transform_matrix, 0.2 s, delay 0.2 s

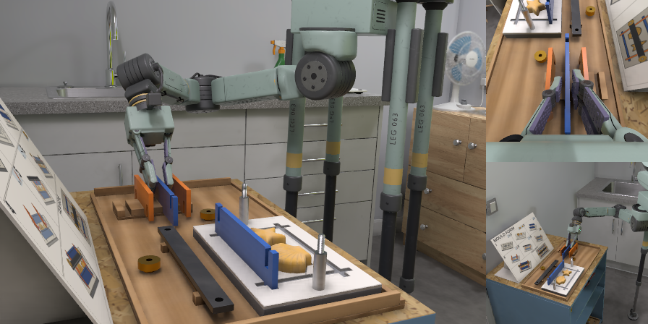R 676 -98 861, 37 58 -72, 84 -55 -1, 18. Base. Camera 1311 523 1095, -80 -56 -22, -57 82 2
matrix: 0.397 0.838 0.375 0.676 0.601 -0.546 0.584 -0.098 0.693 -0.007 -0.720 0.861; gripper: 0.018
base: 0.000 0.000 0.000

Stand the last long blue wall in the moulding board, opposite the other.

matrix: 0.398 0.838 0.375 0.676 0.602 -0.546 0.583 -0.098 0.693 -0.006 -0.721 0.861; gripper: 0.000
